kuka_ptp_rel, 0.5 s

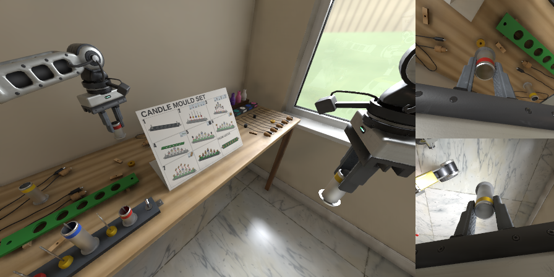R joints 125 45 -110 113 -65 87 -20, 385 -175 1016, 0 0 -100, 99 -14 0, 29. L joints 114 71 -104 83 -84 99 -87, 440 461 991, 1 0 -100, -99 14 -1, 29. Torso joints 355. Base. Camera 123 27 1245, 78 25 -58, 30 -95 0

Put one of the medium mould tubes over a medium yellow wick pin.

R: PTP_REL {A1 0.05, A2 -0.02, A3 0.05, A4 0.15, A5 0.02, A6 -0.02, A7 0.17}
R: GRIP(18.8)
L: PTP_REL {A1 0.11, A2 0.41, A3 0.07, A4 0.29, A5 -0.10, A6 0.14, A7 -0.10}
L: GRIP(18.8)
SET_base({forward 1.7, left 0.0, turn_left 7.24})
